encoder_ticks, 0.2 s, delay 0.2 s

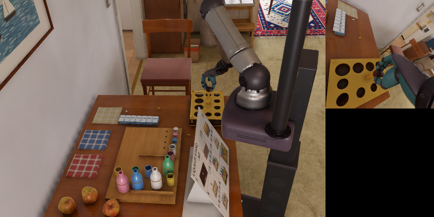R joints 41 59 -27 109 -62 -45 40, 343 -370 162, 0 1 -100, 93 -36 0, 22, tips 16 28 124, 24 64 125, 6 65 125, -10 41 57, -22 42 52. Torso joints 838. Base. Camera -72 1106 1200, 34 -72 -61, -92 -38 -7
2513,2722,1746,3289,1341,1541,2508,22,16,28,124,24,64,125,6,65,125,-10,41,57,-22,42,52,838,0,0,2048

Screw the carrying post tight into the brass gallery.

2271,2735,1688,3349,1997,1836,2618,7,18,54,114,22,51,120,5,53,120,-10,42,56,-22,42,52,838,0,0,2048
